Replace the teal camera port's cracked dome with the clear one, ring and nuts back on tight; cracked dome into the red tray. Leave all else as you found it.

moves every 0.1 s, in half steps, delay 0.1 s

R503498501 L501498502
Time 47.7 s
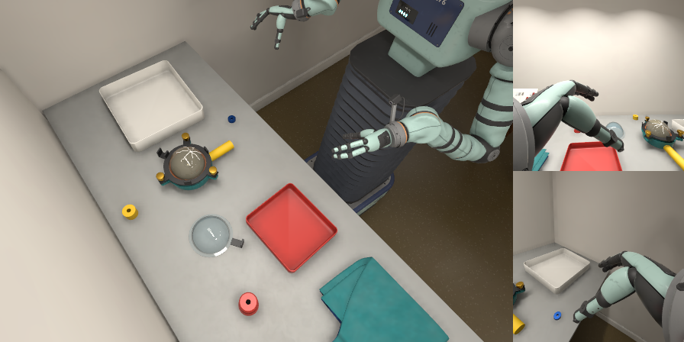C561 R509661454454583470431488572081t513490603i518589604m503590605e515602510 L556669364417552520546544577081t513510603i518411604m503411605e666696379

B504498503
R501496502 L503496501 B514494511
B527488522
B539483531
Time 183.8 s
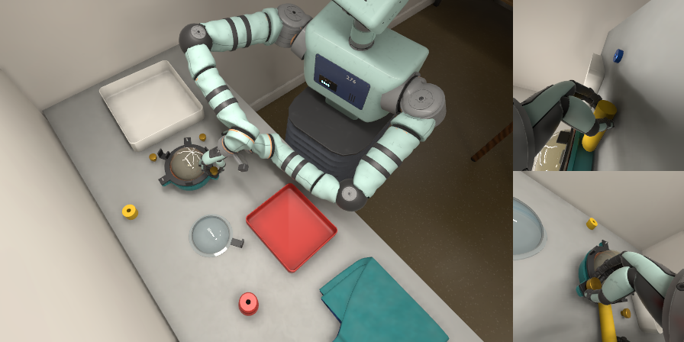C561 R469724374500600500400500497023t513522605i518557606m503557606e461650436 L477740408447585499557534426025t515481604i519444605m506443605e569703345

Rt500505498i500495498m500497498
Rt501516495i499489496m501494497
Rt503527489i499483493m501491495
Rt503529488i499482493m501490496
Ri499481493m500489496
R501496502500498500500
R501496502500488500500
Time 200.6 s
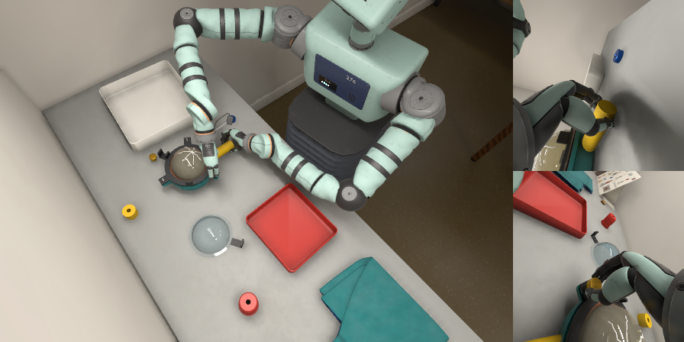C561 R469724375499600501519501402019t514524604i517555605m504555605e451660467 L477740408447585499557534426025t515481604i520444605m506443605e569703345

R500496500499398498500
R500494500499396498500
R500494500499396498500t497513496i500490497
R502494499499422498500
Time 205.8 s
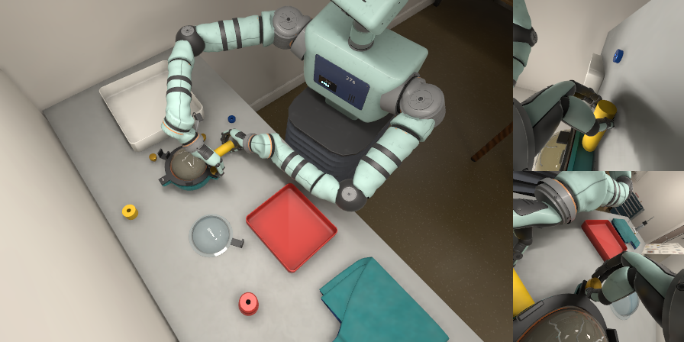C561 R469723375500600500587500450018t514524604i518555605m504555605e452669458 L477740408447585498557534426025t515481604i520444605m506443605e569703344

R503496498500464500500
hold
hold
R503496501501504502500t498510497i500494498m500496499
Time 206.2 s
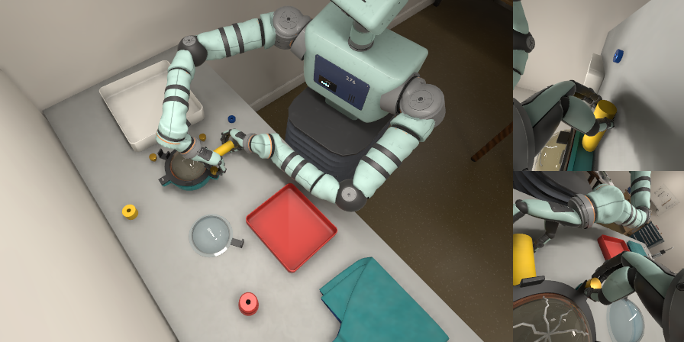C561 R469723375500600499597500474018t515524604i518555605m504555605e454671450 L477740408447585498557534426025t515481604i520444605m506443605e569703344

R503496501501512502500t499503500i500498500m500499500
R503496501502548499500t500499500i500501500m500501500e491490533
R504498499502584499500t500499500i500501500m500501500
R503498501500600500500t501498500i500502500m500502500
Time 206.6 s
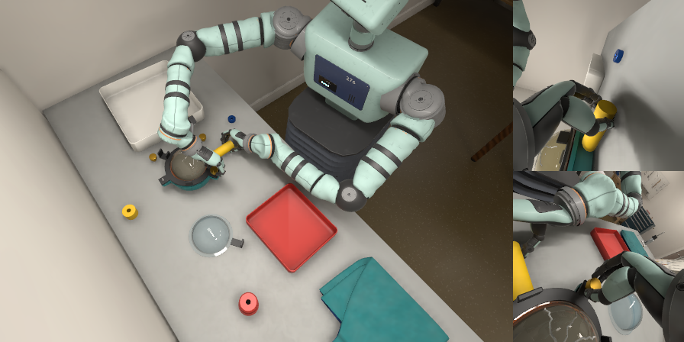C561 R469723375500600500591500458021t514522604i518555605m504556605e453670454 L477740408447585499557534426025t515481604i520444605m506443605e569703344

R503498501498604501500t501498500i500502500m500503500
R503496501498600501500t500496500i499505500m500505500
R506496501499592498500t499496500i499505500
R507496500499590498500
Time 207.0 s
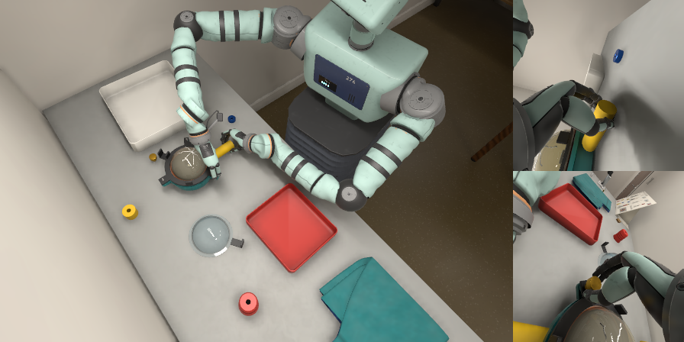C561 R469724375499600501537501407026t515520604i518559605m504559605e451662466 L477740408447585499557534426025t515481604i520444605m506443605e569703344

R504496499498590501500t499498500i500501500
R503494498498592501500t499499500e505494468
R503494498498598501500
R502494499499602503500
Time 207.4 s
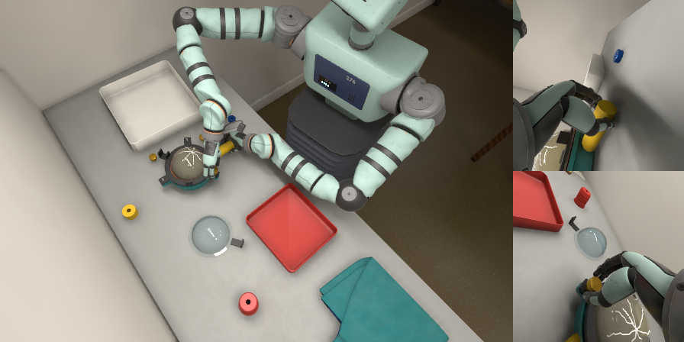C561 R469723375501600500461501408032t513517604i517562606m504562605e452657464 L477740408447585499557534426025t515481604i520444605m506443605e569703344

R502496499501604502500
R502498499501604502500e530482402
R502496499502606503500
R502494499502584503500
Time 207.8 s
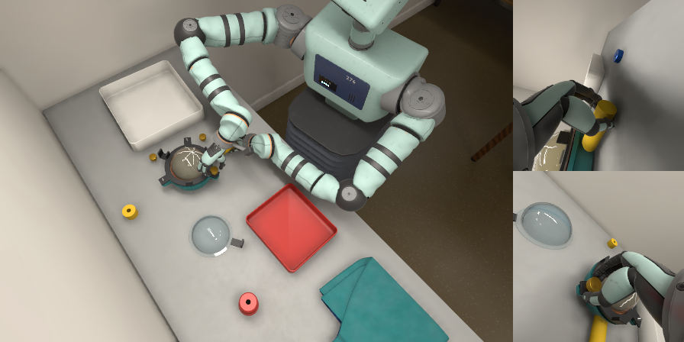C561 R469724375502600499407501463032t513517604i517562606m504562605e455655448 L477740408447585499557534426025t515481604i520444605m506443605e569703344

R503494501502542503500
hold
R504496502501502502500
hold
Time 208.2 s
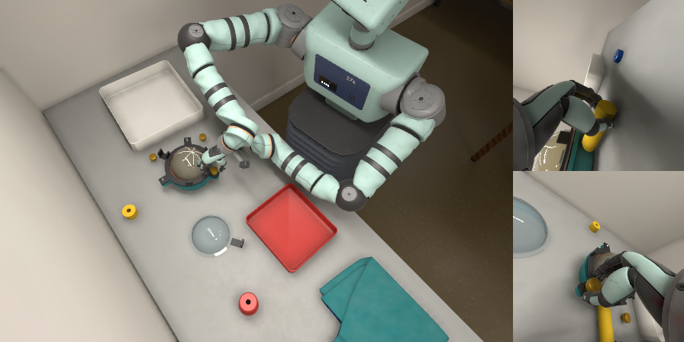C561 R469723375500600499400500491032t513517604i517562606m504562605e460651438 L477740408447585498557534426025t515481604i520444605m506443605e569703345

hold
R503498501t500505500i500494500m500495500
R504498499
Ri500494500m500495500
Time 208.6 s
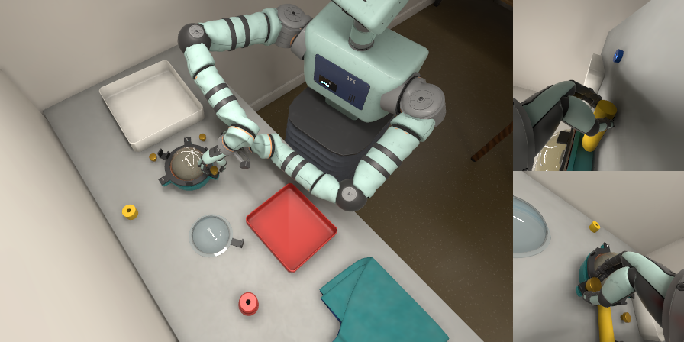C561 R469723374500600500400500491028t513519604i517559606m504560606e460651438 L477740408447585499557534426025t515481604i520444605m506443605e569703344

Rt499504500i500494500m500494500
Rt499504500i500499500m500499500
hold
Rt500503499i500495499m500498499
R503498501500492500500t501509497i500490497m500494498
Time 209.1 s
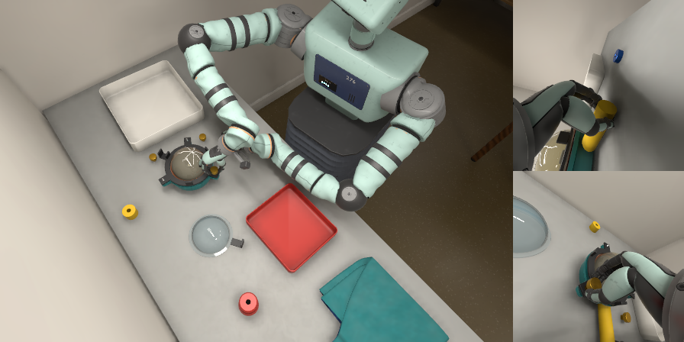C561 R469723374500600500400500491022t513523605i517557606m504557606e460651438 L477740408447585499557534426025t515481604i520444605m506443605e569703344

R503498501500456500500t502514495i500486496m500492497
R504496502500416500500t502515495
R505496504500398500500
R504496502500396500500t500515496
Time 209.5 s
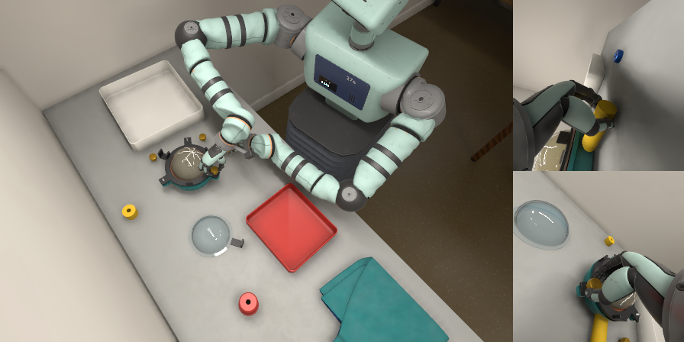C561 R469723374500600500413500450018t514524604i518554605m503555605e456655446 L477740408447585499557534426025t515481604i520444605m506443605e569703344

R504496502500394500500e480512584
R504496502499394498500
R504496502499400498500
R502496503499404498500
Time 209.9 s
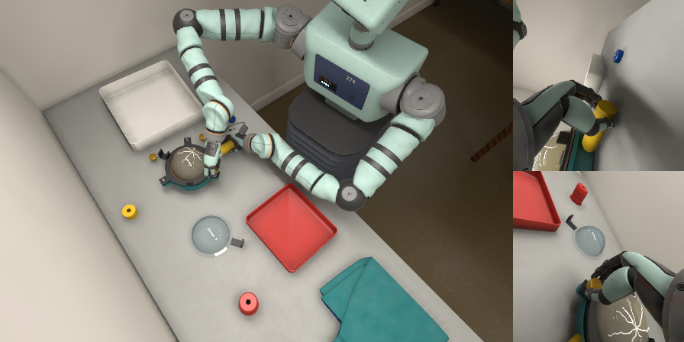C561 R470723375500600501474501403018t513524604i518554605m503555605e452658463 L477740408447585499557534426025t515481604i520444605m506443605e569703344

R501496502499408498500
R500496500497410499500e498540497
R500496500497406499500
R500496500499400498500
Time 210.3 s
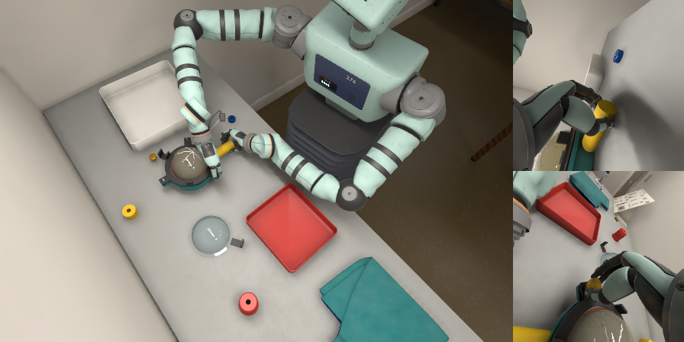C561 R470723375499600501542501409018t514524604i519554605m503555605e451661466 L477740408447585498557534426025t515481604i520444605m506443605e569703344

R502496499501396497500
R502496499499394498500
R502496499499414498500
R503496498500456500500
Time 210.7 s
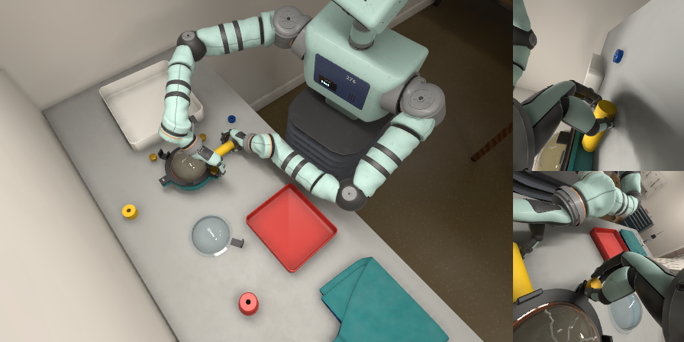C561 R469723375500600499593500464018t514524604i519554605m503555605e453670455 L477740408447585498557534426025t515481604i520444605m506443605e569703344

hold
hold
R503496501500502500500t499512496i499491497m501496499
R503496501500512500500t499505499i499497499m500498500
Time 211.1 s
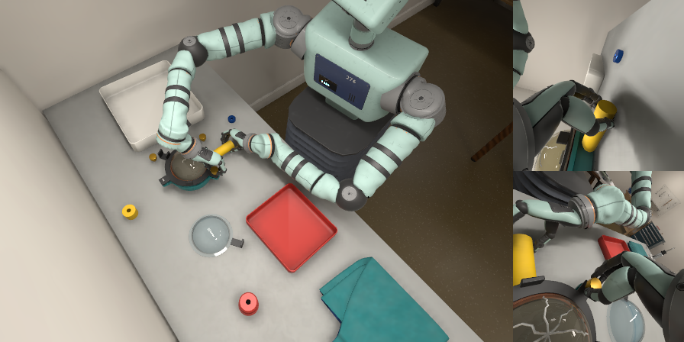C561 R469723375500600499597500475018t515524604i519554605m503555605e454671450 L477740408447585498557534426025t515481604i520444605m506443605e569703344

R504496499501550502500t500499500i500501500m500501500
R503496498501586502500t500499500e484480562
R503496501500600500500t500499500i500502500m500502500
R503496501499604498500t501498500i500502500m500502500
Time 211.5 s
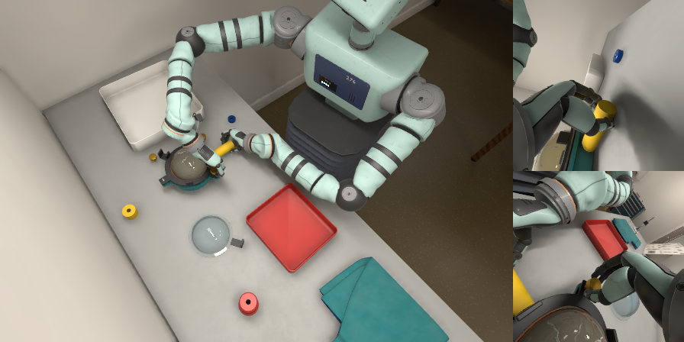C561 R469723375499600501576501435022t514522604i519556606m503556605e452669458 L477740408447585498557534426025t515481604i520444605m506443605e569703344

R503496501497600499500t500495500i500506500m500505500
R504496499498594501500i499506500m500505500
R507496500500590500500t499497500
R504496499499590498500t499499500i499501500
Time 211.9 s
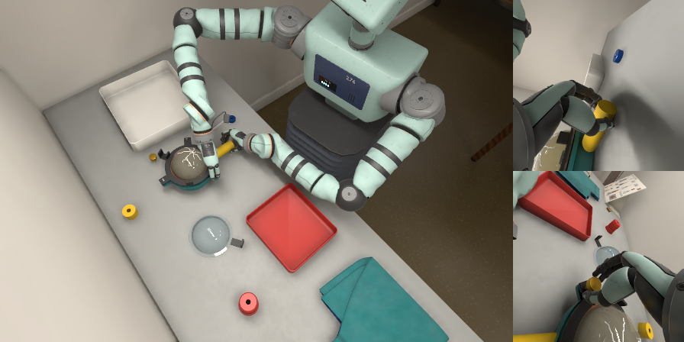C561 R469723375500600501512501401031t514518604i518562606m503561605e451660467 L477740408447585498557534426025t515481604i520444605m506443605e569703344

R503496498498594501500
R503496498499600503500
R501496497499604503500t499500500e512494429
R501496497499604503500
